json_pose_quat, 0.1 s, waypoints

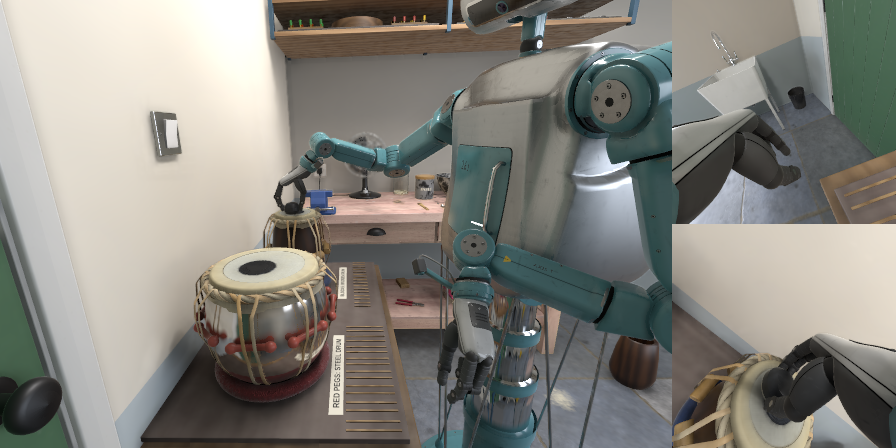R 518 -417 296, 1 0 -100, 98 -21 1, 42, tips 15 18 124, 21 75 125, 5 75 125. L 271 239 139, 34 0 -94, 0 -100 0, 11, tips 15 -29 125, 15 -65 126, 6 -44 74. Base. Camera 482 638 526, -10 -96 -27, -99 11 -3
{"right": {"position": [0.518, -0.417, 0.296], "rotation": [0.005, 0.777, 0.630, 0.003], "gripper": 0.042, "thumb": [0.015, 0.018, 0.124], "index": [0.021, 0.075, 0.125], "middle": [0.005, 0.075, 0.125]}, "left": {"position": [0.271, 0.239, 0.139], "rotation": [0.000, 0.985, 0.000, 0.174], "gripper": 0.011, "thumb": [0.015, -0.029, 0.125], "index": [0.015, -0.065, 0.126], "middle": [0.006, -0.044, 0.074]}, "base": [0.000, 0.000, 0.000]}

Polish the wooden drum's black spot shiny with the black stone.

{"right": {"position": [0.514, -0.465, 0.286], "rotation": [-0.001, 0.777, 0.630, -0.003], "gripper": 0.027, "thumb": [0.021, 0.059, 0.110], "index": [0.020, 0.047, 0.117], "middle": [0.005, 0.060, 0.121]}, "left": {"position": [0.271, 0.238, 0.140], "rotation": [0.001, 0.985, 0.001, 0.173], "gripper": 0.010, "index": [0.015, -0.064, 0.125], "middle": [0.006, -0.044, 0.075]}, "base": [0.000, 0.001, 0.000]}
